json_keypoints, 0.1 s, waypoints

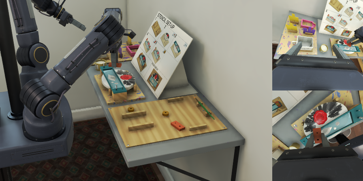R 416 171 103, 0 0 -100, -46 -89 0, 25. L 326 472 188, 78 -23 -58, -10 -96 24, 110. Base. Camera 42 -1453 838, 25 85 -47, 96 -29 -1
{"right": {"points": [415.7, 171.5, 222.8, 426.4, 190.9, 102.8, 405.7, 151.3, 102.8]}, "left": {"points": [232.2, 500.0, 256.9, 319.5, 409.6, 203.5, 333.1, 535.0, 171.9]}, "base": [0.0, 0.0, 0.000]}

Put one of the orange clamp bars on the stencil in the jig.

{"right": {"points": [396.8, 243.4, 221.7, 397.7, 253.4, 101.6, 396.9, 233.1, 101.7]}, "left": {"points": [232.1, 500.7, 256.9, 318.1, 409.1, 203.8, 333.9, 534.2, 172.4]}, "base": [-0.3, 0.1, -0.001]}
